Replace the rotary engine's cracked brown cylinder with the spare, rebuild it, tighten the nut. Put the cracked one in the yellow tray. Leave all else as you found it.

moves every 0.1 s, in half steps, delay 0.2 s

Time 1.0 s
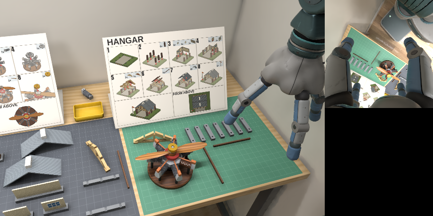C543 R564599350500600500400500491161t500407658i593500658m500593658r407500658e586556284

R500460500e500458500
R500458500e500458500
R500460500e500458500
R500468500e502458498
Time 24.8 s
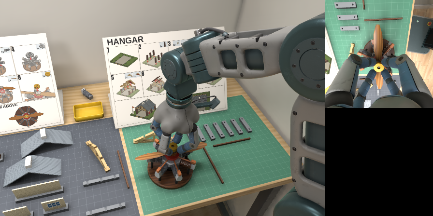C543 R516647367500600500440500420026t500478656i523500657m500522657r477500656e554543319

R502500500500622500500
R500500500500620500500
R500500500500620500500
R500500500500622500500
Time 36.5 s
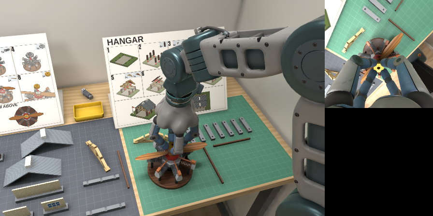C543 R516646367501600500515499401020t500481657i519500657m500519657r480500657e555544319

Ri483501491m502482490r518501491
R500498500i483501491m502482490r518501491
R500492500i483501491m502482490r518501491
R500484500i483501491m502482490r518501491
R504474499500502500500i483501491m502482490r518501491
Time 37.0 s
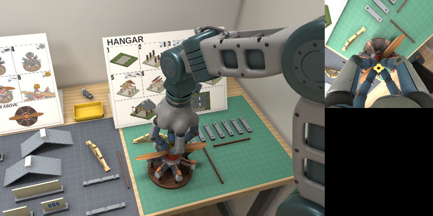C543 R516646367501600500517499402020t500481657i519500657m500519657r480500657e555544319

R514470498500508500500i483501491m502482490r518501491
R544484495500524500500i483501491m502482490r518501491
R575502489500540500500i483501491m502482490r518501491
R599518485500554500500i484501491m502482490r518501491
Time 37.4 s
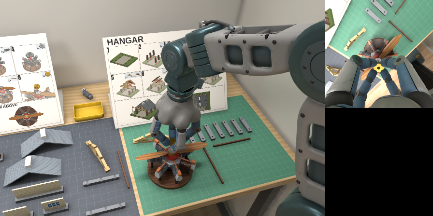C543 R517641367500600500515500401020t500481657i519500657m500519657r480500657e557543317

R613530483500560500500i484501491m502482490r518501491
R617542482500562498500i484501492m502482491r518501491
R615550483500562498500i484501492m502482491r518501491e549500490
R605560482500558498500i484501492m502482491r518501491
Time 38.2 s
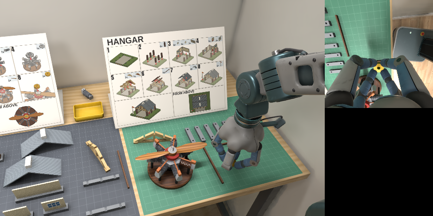C543 R559657361501600499440500420020t500481656i519500657m500519657r480500657e575542312

R510544498500506500500i484501492m503482490r518501491
R502526500i484501492m503482490r518501491
R500514500i484501492m503482491r518501491
Ri484501492m503482491r518501491
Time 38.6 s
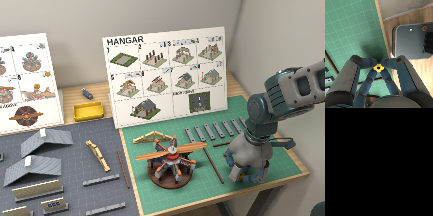C543 R566670360501600499429500429019t500481656i519500657m500519657r480500657e576545321

Ri484501492m503482490r518501491
Ri484501492m503482490r518501491
Ri484501492m503482490r518501491
Ri484501492m503482490r518501491
Rt500505498i492501497m501491496r509501496
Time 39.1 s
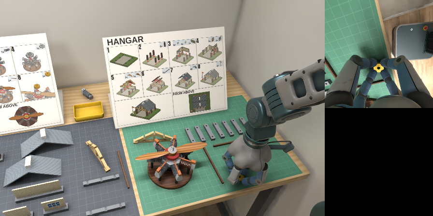C543 R567672360501600499429500429019t500481656i519500657m500519657r480500657e575546322

R500498500t500501500i501500500m500500501r501500500
Rt500498500i502500500m500502500r498500500
R500498500t500496500i504500500m500504500r496500500
R500492500t500491500i509500499m500509499r492500499
R500480500r492500500
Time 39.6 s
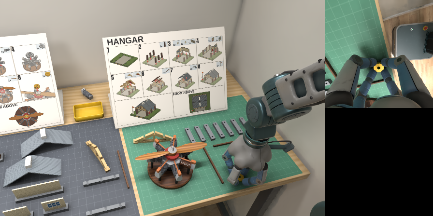C543 R567671360501600499429500429024t500479657i521500658m500521658r478500658e575546322

R496462501502502500500i506500500r495500500
R488444502500508500500m500502500
R468428505500520500500
R443418510500540500500
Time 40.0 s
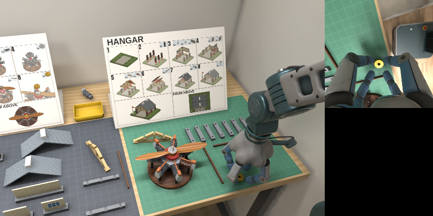C543 R566665360501600500428501430040t500470657i529500657m500529657r471500657e576544318

R415420512500558500500
R395432516498572500500
R382448520498582500500
R374464521498588502500
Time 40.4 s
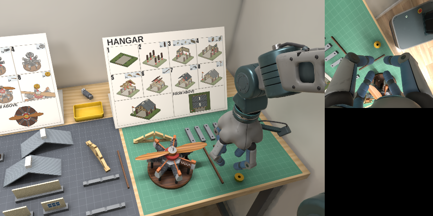C543 R552649362501600501410501457040t500470657i530500657m500529657r471500657e574540309

R377478519500584502500
R391492516500576500500
R415506512500560500500
R445518509500540502500
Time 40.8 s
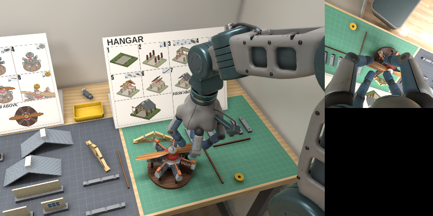C543 R527642366500600500401501517040t500470657i530500657m500529657r471500657e561540312

R472518505502520502500
R490510502502508502500
hold
hold
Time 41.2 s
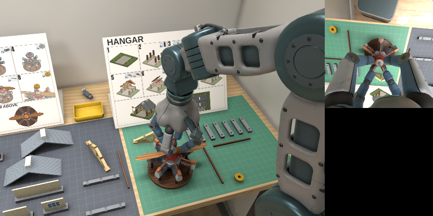C543 R516645368500600500409500542040t500470657i530500657m500529657r471500657e551542317

hold
hold
R500510500
R500522500t500504500i495500500m500496500r505500500
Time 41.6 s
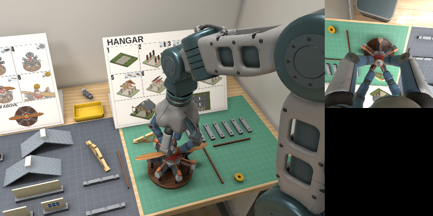C543 R516645367500600500409500542040t500470657i530500657m500529657r471500657e551542317

R500526500
R500522500500500500500t500504500i495500500m500496500r505500500
R500514500t500504500i495500500m500496500r505500500
R500508500t500504500i495500500m500496500r505500500
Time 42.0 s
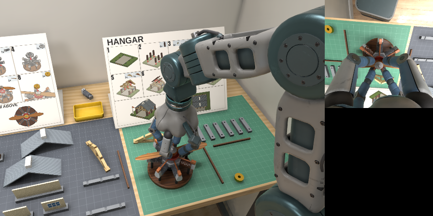C543 R516649368500600500409500542034t500474657i526500657m500526657r475500657e550542319

R500504500t500504500i495500500m500496500r505500500
Rt500504500i495500500m500496500r505500500
Rt500504501i500500499m500496501r500500499
Rt500501500i498500499m500499500r502500499
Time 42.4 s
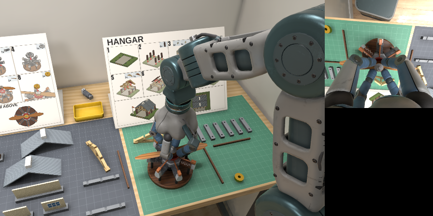C543 R516651368500600500409500542025t500478657i521500658m500522657r479500658e549543320

Rt500503498i492500497m500495497r507500497
Rt500506496i488500495m500490494r512500495
Rt500507496i486500494m500488494r514500494
Ri487500494
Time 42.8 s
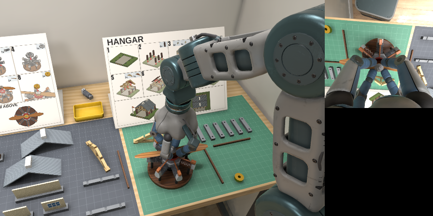C543 R516651368500600500409500542022t500480657i520500658m500521657r480500657e549543320

R500498500
R500492500
R500486500
R500484500
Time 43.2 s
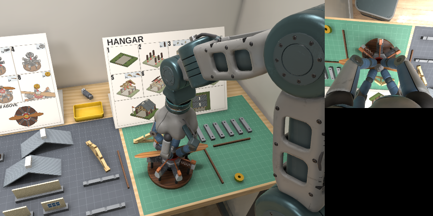C543 R516651367500600500409500542021t500480657i520500657m500520657r480500657e549543320

R500482500
R500476500
R500466500
R504450501
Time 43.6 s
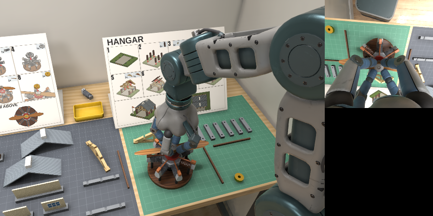C543 R516647367500600500409500542021t500480657i520500657m500520657r481500657e550542318

R514442502500504500500
R554462505500512500500
R593492509500518498500
R617518511500522498500
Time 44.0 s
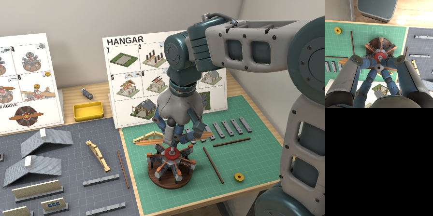C543 R518637368500600501410499544021t500480657i520500657m500520657r481500657e554541314

R619530510500524500500
R617538509500526500500e551502503
R617542511500524500500
R617548511500524500500
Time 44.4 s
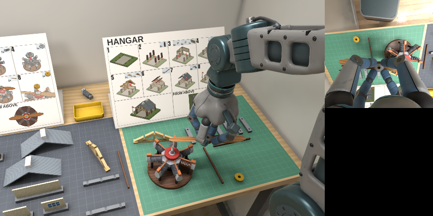C543 R542641370500600501419500558021t500480657i520500657m500520657r481500657e564540311

R611556508502522498500
R603562507502522498500
R595568508502520498500
R574570506500516500500
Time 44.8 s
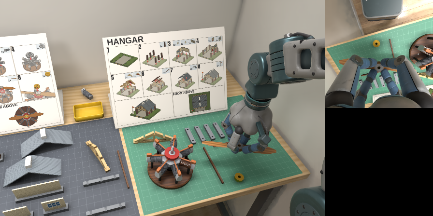C543 R567652372501600501430500571021t500480657i520500657m500520657r481500657e573541315

R552566505502510500500
R529554503502506500500
R512540500
R502526500
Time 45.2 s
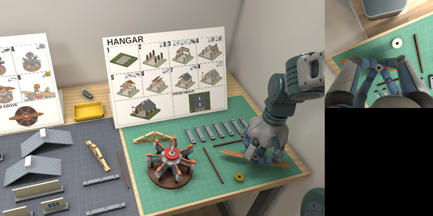C543 R581666373501600501438500578021t500480657i520500657m500520657r481500657e580546325

R498514500
R498504500
hold
hold
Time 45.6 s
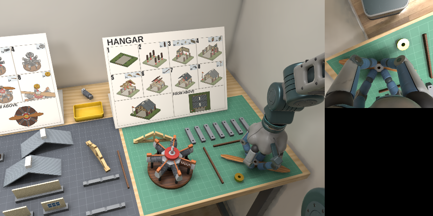C543 R582671373501600501438500579021t500480657i520500657m500520657r481500657e580548329

Rt500503498i494500497m500494497r506500497
R500498500t500501500i499500500m500500501r499500500
Rt500498500i502500500m500502500r498500500
R500496500t500496500i504500500m500504500r496500500
R500486500t500491500i509500499m500508499r491500499
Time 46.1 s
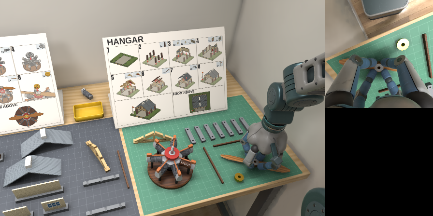C543 R582671373501600501438500579023t500479657i521500658m500521658r479500658e580548329

R496476501t500496501i504500500m500503500r496500500
R479464497500506500500t500487501i513500500m500513500r487500500
R457454497498512500500i511500500r489500500
R428448494496518503500r491500500
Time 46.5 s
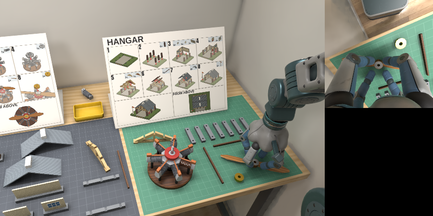C543 R581667373501600501439500579036t500472657i527500657m500527657r473500657e580547327

R405446492497524505500
R393444492497528505500i502500500
R385446491497530505500
R381450490497532507500
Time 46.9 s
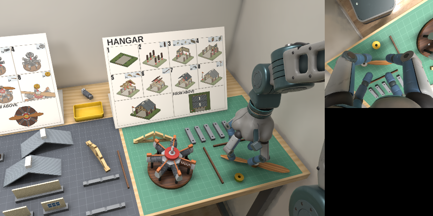C543 R565656372499600500451500587056t500462658i537500657m500537657r462500657e573543320

R381454490497532507500
R379460490497532507500
R379468490497532507500
R389486490499528506500
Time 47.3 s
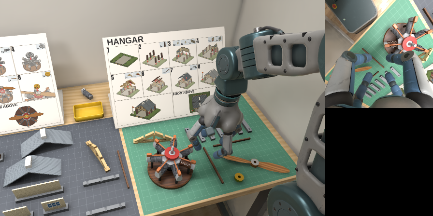C543 R539646370495600499473500596057t500462658i538500657m500538657r462500657e563540314

R410506493499524506500
R442524496499516504500
R471534499
R492524499500502502500
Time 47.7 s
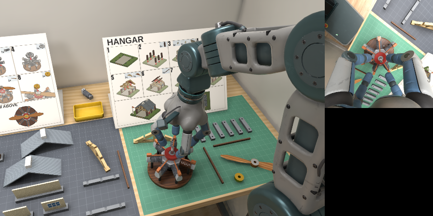C543 R518644368491600499493500600057t500462658i538500657m500538657r462500657e553540314

R500508498
hold
hold
hold
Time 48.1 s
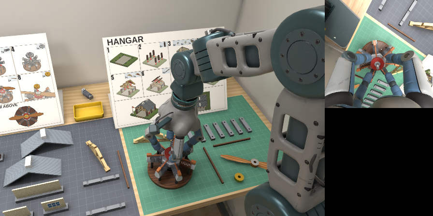C543 R515648367491600499495500600057t500462658i538500657m500538657r462500657e550541317

hold
R500512500
R500522500t500506500i495500500m500496500r505500500
R500526502
R500522500t500506500i495500500m500496500r505500500
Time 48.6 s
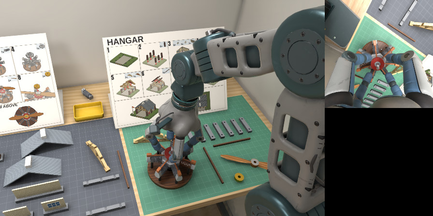C543 R516649367490600499494500600057t500462658i538500657m500538657r462500657e550541317

R500514500t500506500i495500500m500496500r505500500
R500508500t500506500i495500500m500496500r505500500
Rt500506500i495500500m500496500r505500500
Rt500501500i495500500m500496500r501500500
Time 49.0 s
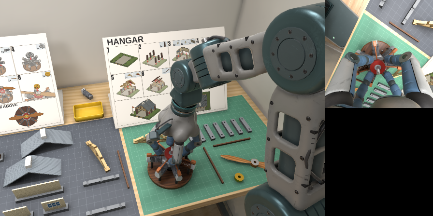C543 R515653368491600499494500600044t500470658i532500657m500533657r468500657e549542320

Ri495500500m500496500r499500500
Ri495500500m500499500
Ri498500500m500501500
Rt500505498i496500498m500496498r506500498
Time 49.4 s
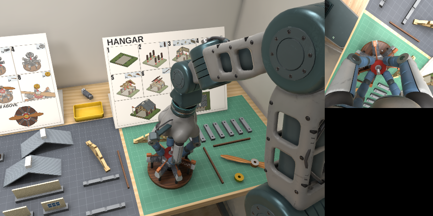C543 R516654368491600499494500600038t500472658i527500657m500529657r470500658e548542320

Rm500495498r507500498
hold
hold
R500502500
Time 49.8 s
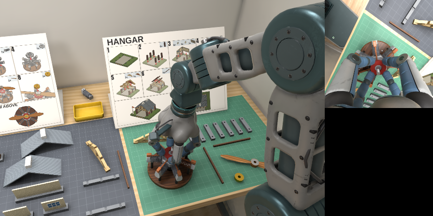C543 R515654368490600499494500600036t500474657i525500657m500529657r470500657e548542320

hold
hold
Ri495500498m500494498r506500498
Rt500504499
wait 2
R500494500
R500488500
R500484500
R500482500
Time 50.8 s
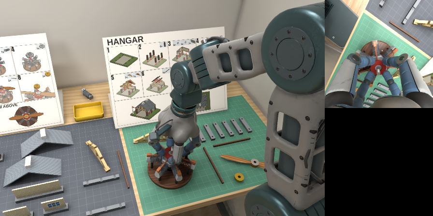C543 R516654368491600499494500600036t500474658i525500657m500528657r471500657e548542320

R500482500
R500480500
R500470500
R506462501500502500500
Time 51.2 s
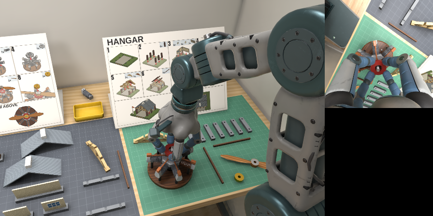C543 R515650367490600499494500600036t500474658i525500657m500528657r471500657e550541318

R532466497500514500500e531494477
R561480490500528500500
R591500485498542500500
R607516484498552498500
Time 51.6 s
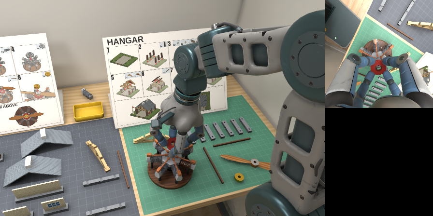C543 R518643367491600500499500600036t500474658i525500657m500528657r471500657e553540313

R615524483500554498500
R617528482500554500500
R610530481500552500500
R601532485498550498500
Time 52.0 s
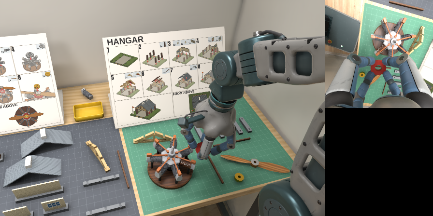C543 R539645364491600503533500594036t500474658i525500657m500528657r471500657e563539306

R585530488498542498500
R565528489500530500500
R539526493500518500500
R518522497500508498500
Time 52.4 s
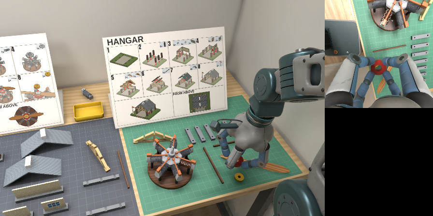C543 R561652361493600505564501577036t500474658i525500657m500528657r471500657e569539304

R504514499i495501498m499494498r507501498
hold
hold
hold
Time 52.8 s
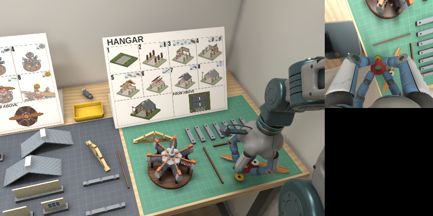C543 R566657360493600505571501571036t500474658i525500657m500528657r471500657e571539307

hold
R500510500
R500524500
R500534502
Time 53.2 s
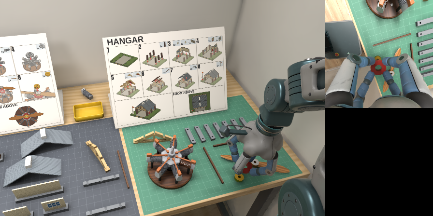C543 R566657360494600506570501571036t500474658i525500657m500528657r471500657e571539307

R500538502
R500536500
R500530498
R500522498
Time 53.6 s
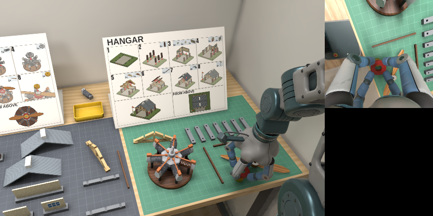C543 R566664360494600505570501571036t500474658i525500657m500528657r471500657e571540314

R500514500
R500508500
R500506500
hold
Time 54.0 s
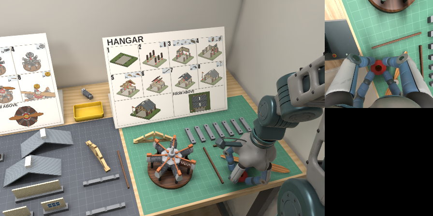C543 R566669360494600505570501571036t500474658i525500657m500528657r471500657e571542319

hold
R500500500t500503499i497501499m499495499r505501498
R500498500t500501500i499500500m500498500r502500500
Rt500499500i501500500m500501500r499500500
R500498500t500497500i503500500m500503500r497500500
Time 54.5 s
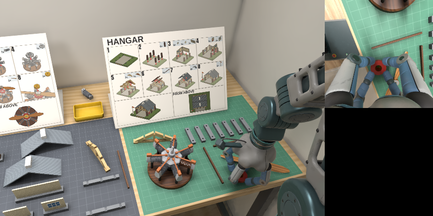C543 R566669360494600506570501571036t500474658i525500657m500528657r471500657e571542320

R500488500t500495500i505500500m500505500r495500500
R498478498500502502500t500501499i496500500m500496500r501500499
R487464496498510500500t500501500i496500500m500490500r501500500
R473452496498522498500t500501500i495500500r501500500
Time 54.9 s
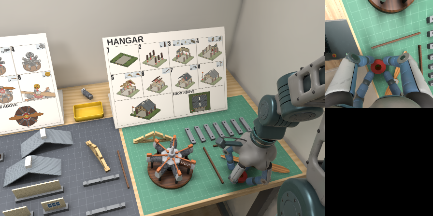C543 R566667360493600506570501571043t500470658i529500657m500532657r467500658e571542318

R446448493498544498500i495500500m500495500e472490442
R423450487495564497500t500503499i497500499m500498499r503500499e464492445
R406458483495576497500t500506498i495500497m500495497r508500497e452496457
R394464483495584497500t500505500i499500500m500499500r511500500
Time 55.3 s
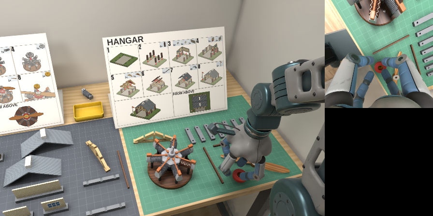C543 R558657359495600506585501552032t500471658i522500657m500522657r468500658e567539308

R391472482494586499500t500503501m500500501r508500501
R398478483494584499500t500503501r502500502
R410486485494576501500t500501500m500499500r500500499
R423492489496564501500t500504498i493500497m500493497r506500497
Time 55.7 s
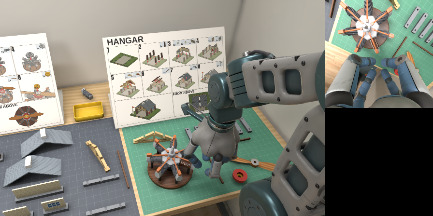C543 R536650355500600503600500494025t500477658i521500657m500521657r478500657e556539300

R446504491496544501500t500501500i500500501m500500501r502500500
R466512494498528500500i501500501m500502501
R486510498498514502500
R496504501500504502500
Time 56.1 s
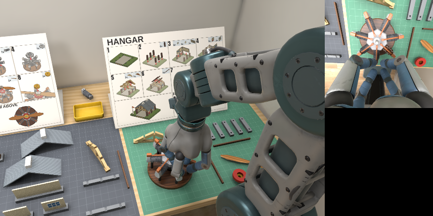C543 R522649352501600500589499455020t500479657i519500657m500518657r480500656e545539301

Ri501500500
hold
hold
R502510500
R502518500500498500500
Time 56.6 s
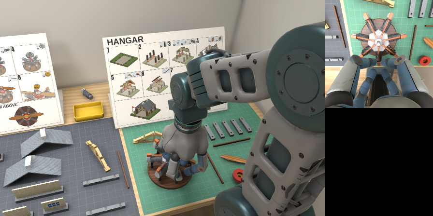C543 R521650352500600500587500451023t500479657i521500657m500521658r479500657e543539302

R500520500
R500518500t500505500i495500500m500495500r505500500
R500514500
R500508500t500505500i495500500m500495500r505500500
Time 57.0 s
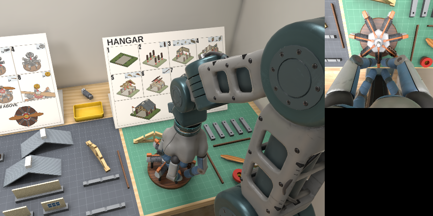C543 R521653352500600500588500452023t500479657i521500657m500521658r479500657e542539304

Rt500505500i495500500m500495500r505500500
Rt500505500i495500500m500495500r503500500
Rt500502499i496500498m500495498r504500498
Rt500502498i496500497m500495497r505500497
